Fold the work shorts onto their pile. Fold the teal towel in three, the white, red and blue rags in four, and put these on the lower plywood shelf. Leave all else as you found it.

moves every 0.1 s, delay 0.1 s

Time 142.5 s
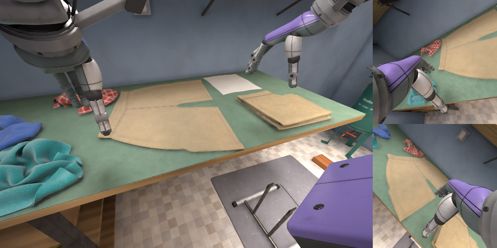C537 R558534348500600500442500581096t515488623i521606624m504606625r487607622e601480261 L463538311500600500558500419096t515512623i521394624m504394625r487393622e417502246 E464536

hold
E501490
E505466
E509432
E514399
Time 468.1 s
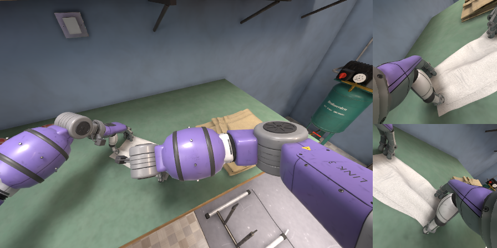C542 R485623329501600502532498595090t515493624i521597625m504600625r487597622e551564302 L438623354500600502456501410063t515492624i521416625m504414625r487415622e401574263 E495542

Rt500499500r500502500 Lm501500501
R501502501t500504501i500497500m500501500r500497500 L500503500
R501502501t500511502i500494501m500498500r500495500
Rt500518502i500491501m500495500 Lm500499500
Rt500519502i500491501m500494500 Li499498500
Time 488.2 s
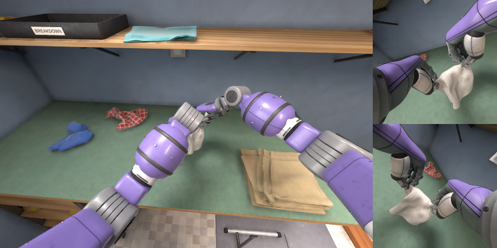C542 R521616375489599496427494568000t516544621i521559624m504561624r488557622e582570298 L500616361507599508544504410000t516457622i521441625m504443624r488446621e461594279 E495542

hold
hold
hold
hold
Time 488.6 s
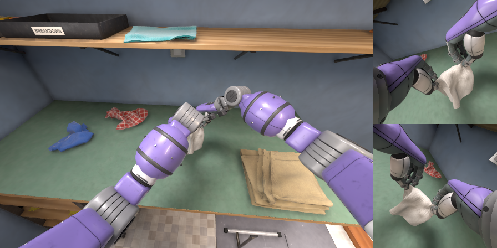C542 R521616375489599496427494568000t516544621i521559624m504561624r488557622e582570298 L500616361507599508544504410000t516457622i521441625m504443624r488446621e461594279 E495542

hold
hold
hold
hold
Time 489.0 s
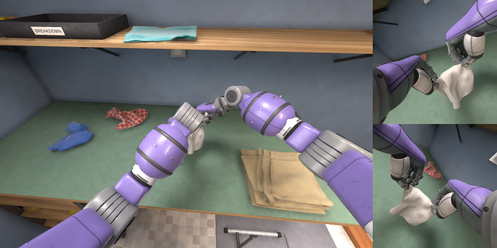C542 R521616375489599496427494568000t516544621i521559624m504561624r488557622e582570298 L500616361507599508544505410000t516457622i521441625m504443624r488446621e461594279 E495542

hold
hold
hold
hold
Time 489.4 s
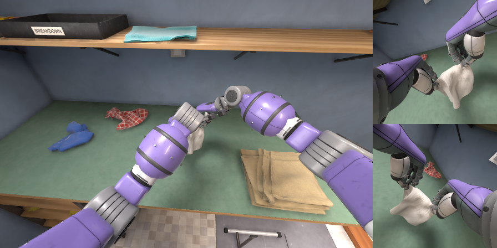C542 R521616375489599496427494568000t516544621i521559624m504561624r488557622e582570298 L500616361507599508544505410000t516457622i521441625m504443624r488446621e461594279 E495542

hold
hold
hold
hold
hold
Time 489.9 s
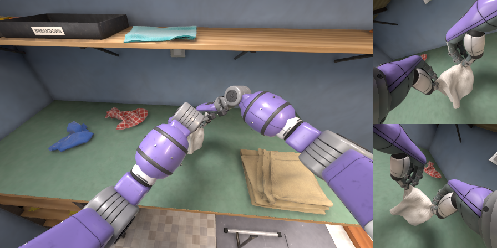C542 R521616375489599496427494568000t516544621i521559624m504561624r488557622e582570298 L500616361507599508544505410000t516457622i521441625m504443624r488446621e461594279 E495542

hold
hold
hold
hold
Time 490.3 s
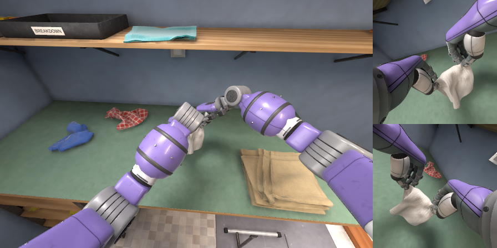C542 R521616375489599496427494568000t516544621i521559624m504561624r488557622e582570298 L500616361507599508544505410000t516457622i521441625m504443624r488446621e461594279 E495542

hold
hold
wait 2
R500490499501501501500 L498490499501500501500e494497504
R499480499503501502500t501511496i500490497m500497499 L496480498503501502500t501488496i500510497m501504499e487494508
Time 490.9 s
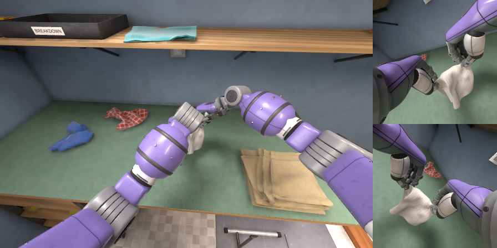C542 R521616375489599496427494568000t516544621i521559624m504561624r488557622e583569298 L500615361507599508544505410000t516457622i521441625m504443624r488446621e460594280 E495542

R499475499504501502500 L495475497504501502500t501488495e488494507
R499475498504501502500t501512495 L496476497504501502500i500511496e493495505
R500475498504501503500i499489496m500496499r500499500 L496476497504501503500t501487494i499512496m500505498r500501500
R500474499505501503500 L495474497504501503500
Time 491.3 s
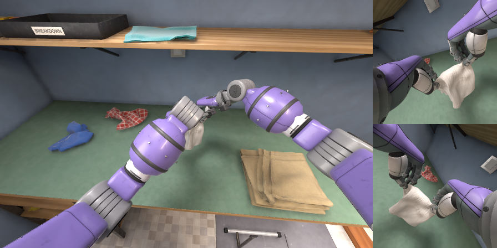C542 R520606375486599502428489569000t516545622i521559625m504561624r488557622e586567297 L498606360504599513543510410000t517456622i521440625m504443625r488446621e457592282 E495542

R499473498505501503500 L495473497504501503500
R498471498504502503500t501513495r500499500 L494472497505501503500
R498469498505502503500i500488496 L494470497506501504500
R498469497506501503500 L494469497506501504500i499513495
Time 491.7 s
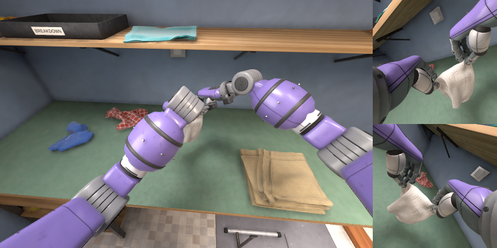C542 R519593374481598510431480569000t516545622i521559625m504560624r488556622e591564296 L495593359500598522540520411000t517456622i521440625m504444624r488447621e455589285 E495542

R498466497506501503500t501513494 L495466496506501504500
R497466496506502504500m500496499r500499500 L494466496506501504500e493488510
R497464495507502504500 L493465496506501504500e492487511
R496464495507502504500 L493464496507502504500
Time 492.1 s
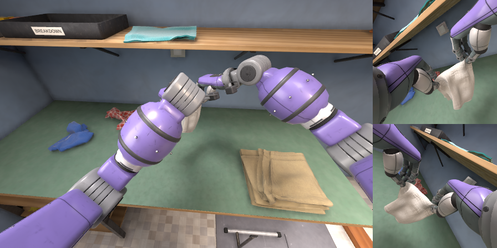C542 R518580373477596518433471568000t517545622i522559625m504559624r488555622e593562295 L493580358495595530537529412000t517455622i521440625m504444624r488447621e453586288 E495542

R496462495507502504500t501514494i498487495m500496498 L493462496507502504500
R496461495508502504500 L493461496507501505500
R496460494508502504500e505489501 L493460496507501505500
R496462494507502504500e504489501 L493462496507502505500
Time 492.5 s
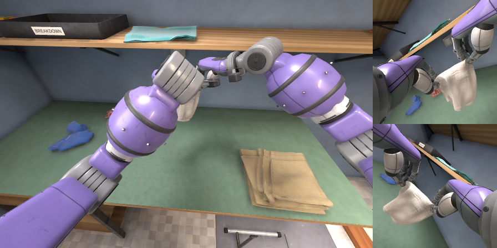C542 R515562371472591531437458566000t516545622i521559625m504559624r488555622e596558295 L490562356489591541533542415000t517455621i521440625m504444624r488447621e451578294 E495542

R495462494507502505500e502490502 L493462496508502504500
R495461495508502505500 L494462496508502504500
R496462495507502504500 L494461496507502504500
R497463496507501504500 L495462497507501504500
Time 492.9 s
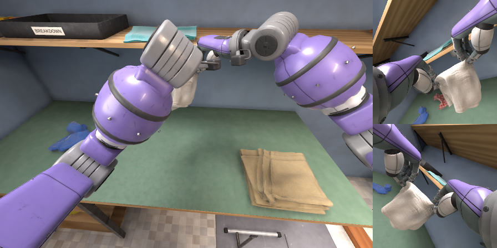C542 R513545368467585542442447562000t516545622i521559625m504559624r488555622e596554297 L487545355485585551527553420000t517455621i521440625m504444624r488447621e450570298 E495542

R497463496506501503500 L495463497506501504500
R497464497506501503500 L496465497505501503500
R497465497505501503500 L496465497505501502500e505483507
R498467497505501502500 L496467497505500502500e507485506
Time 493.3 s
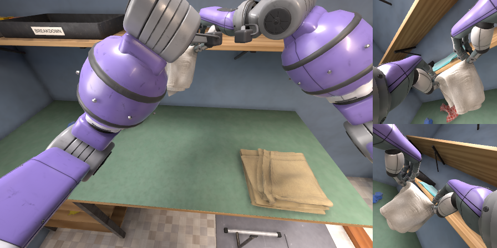C542 R511531367464580548446440558000t516545622i521559625m504559624r488555622e595550298 L485531354483580558523560424000t517455621i521440625m504445624r488447621e450564301 E495542

R498469498505501502500 L496470498505500503500
R498471498505501502500 L497471498505500503500
R498473498504501502500 L496472498504501502500
R499473498504501502500 L497472498504501502500t500488495
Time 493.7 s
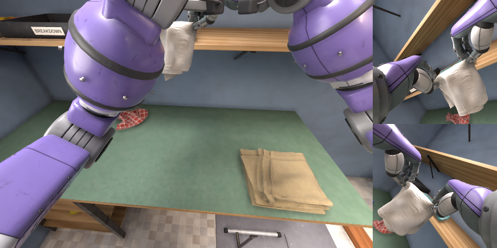C542 R510516366462574555449433554000t516545622i521559625m504559624r488555622e592544301 L483516353480574564520567429000t517455621i521440626m504445624r488447621e452555304 E495542

R499474498504500502500 L497474498504500502500
R499475499504500502500 L498475498504500502500
R499477499503501502500 L498476498504500502500
R499479499503501502500 L497478499504501501500
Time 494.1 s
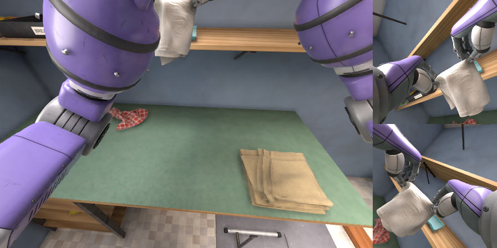C542 R509505365460570559451429550000t516545622i521559625m504559624r488555622e590540303 L482505353478570568517572432000t518455621i521440626m504445624r488447621e452548306 E495542

R499487500 L498487499
R500495501
hold
hold
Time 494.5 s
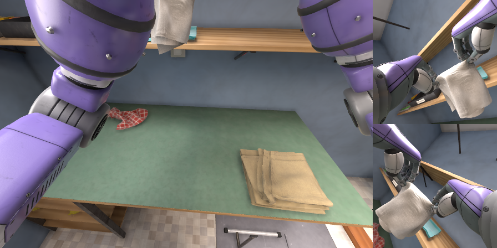C542 R509500364459568561452427549000t516545622i521559625m504559624r488555622e589538304 L482500352478568570516573434000t518455621i521440626m504445624r488447621e452546306 E495542

hold
hold
E502494
E509473
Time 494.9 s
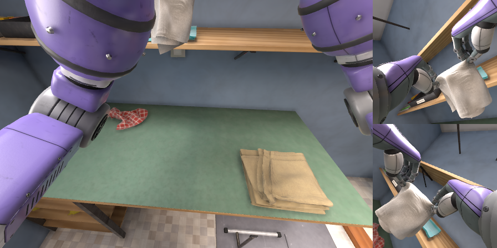C542 R509500364459568561452427549000t516545622i521559625m504559624r488555622e589538304 L482500352478568570516573434000t518455621i521440626m504445624r488447621e452546306 E495542

E519442
E529413
E533400
E531408
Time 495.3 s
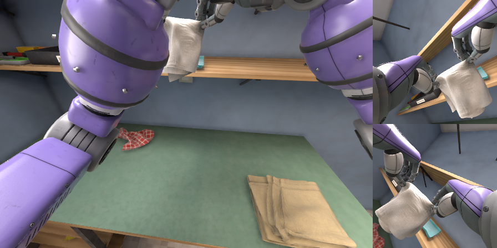C528 R520504362464568564456427553000t516545622i521559625m504559624r488555622e595543295 L492505352484568572511574433000t518455621i521440626m504445624r488447621e458550308 E500528

E521436
hold
hold
hold
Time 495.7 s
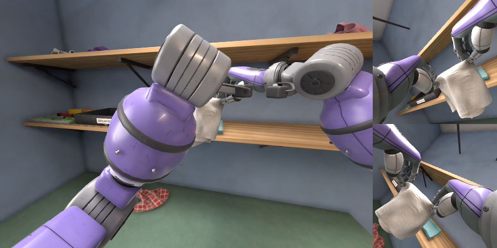C513 R532510360470568567462427557000t516545622i521559625m504559624r488555622e600548286 L503510352491568573505574432000t518455621i521440626m504445624r488447621e466556312 E505512

hold
hold
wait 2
B502500495
B506501484
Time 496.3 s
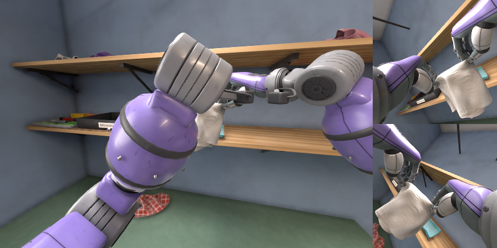C512 R532510360471568567462427557000t516545622i521559625m504559624r488555622e600548286 L503510352491568573504574432000t518455621i521440626m504445624r488447621e466556312 E505512

B511501471
B516501459
B521501447
B525502438
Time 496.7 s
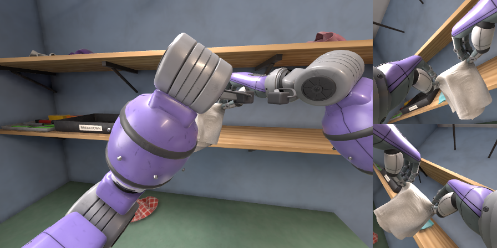C512 R532510360471568567462427557000t516545622i521559625m504559624r488555622e600549286 L503510352491568573505574432000t518455621i521440626m504446624r488447621e466556312 E505512

B528502430
B529501426
B529501424
Lm500501500 B530501423
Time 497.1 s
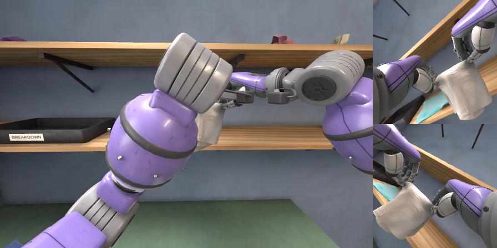C512 R532510360471568567462427557000t516545622i521559625m504559624r488555622e599548287 L503510352491568573505573432000t518454621i521440626m504447623r488447621e464556309 E505512

B529501426
B528501429
Lt500488495r500501500 B524501437
B521501446
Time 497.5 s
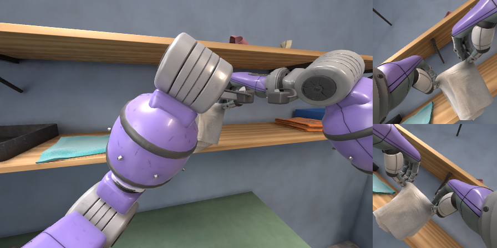C512 R532510360470568567462427557000t516545622i521559625m504559624r488555622e599548286 L503510352491568573505573432000t518454621i520440626m504448623r488447621e464556310 E505512

Lm500501500 B517501457
B512501469
B507501482
Li500515495
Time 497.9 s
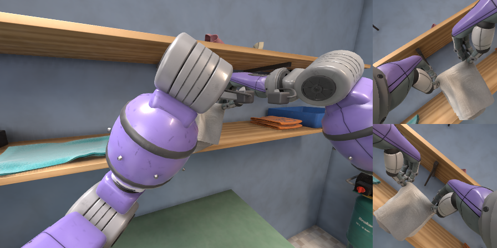C512 R532510360470568567462427557000t516545622i521559625m504559624r488555622e600548286 L503510352491568573505573432000t518454621i520439626m504449623r488448621e465556311 E505512

hold
hold
Lt500488495
hold
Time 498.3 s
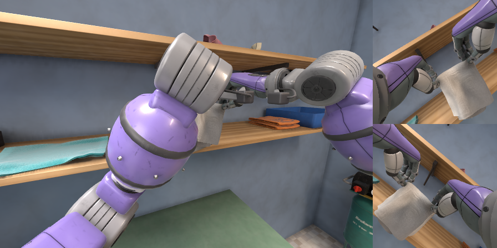C512 R532510360471568567462427557000t516545622i521559625m504559624r488555622e600549286 L503510353491568573505573432000t518454621i522439626m504449623r488448621e466556312 E505512

hold
Lm500501500r500501500
hold
hold
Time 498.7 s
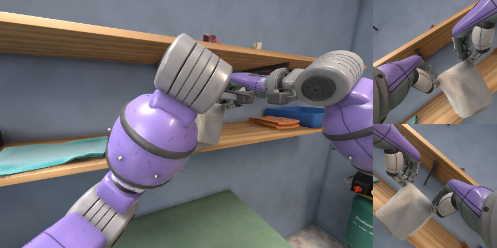C512 R532510360471568567462427557000t516545622i521559625m504559624r488555622e600549286 L503511353491568573505573432000t518453621i522439626m504449623r488448621e466556312 E505512

hold
Lt500488495
R500500500 Li498516495
E498501
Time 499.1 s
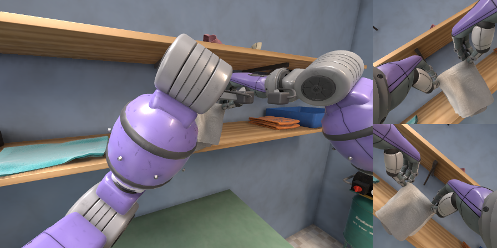C512 R532510360471568567462427557000t516545622i521559625m504559624r488555622e600549286 L503511353491568573505573432000t518453622i522439626m504449623r488449621e466556312 E505512

Lt500487494 E482504
Li499516494m500501499r500501500 E460509
E446512
E452511
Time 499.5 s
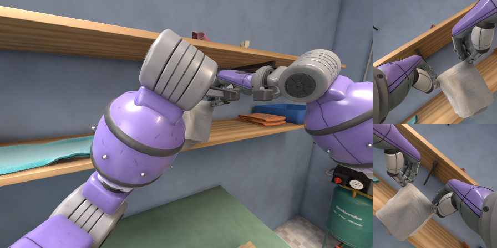C513 R520510362465568564457427553000t516545622i521559625m504559624r488555622e595548294 L492510352485568572511573433000t517454622i521440626m504450623r488449621e459556308 E500513

hold
hold
hold
hold
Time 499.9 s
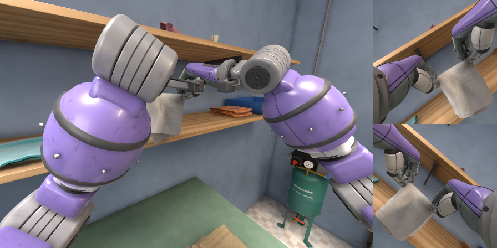C515 R502509363456568559450427547000t516545622i521559625m504559624r488555622e585548306 L476510350475568569520573435000t517454622i521440626m504450622r488450621e449555302 E492515

hold
hold
hold
hold
